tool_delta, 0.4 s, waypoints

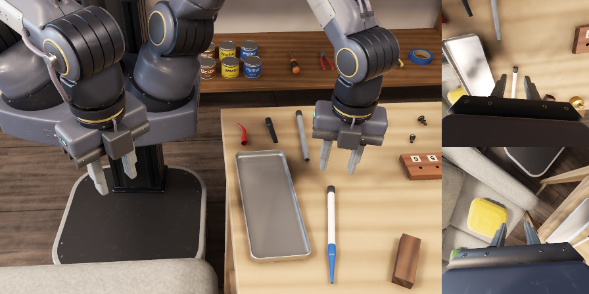R -152 487 445, 0 100 0, 75 0 67, 38. L 211 568 553, 0 100 0, 98 0 -17, 38. Camera 647, 0 69 72, 100 -1 0

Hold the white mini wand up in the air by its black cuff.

R500500500500500479500 L500500518
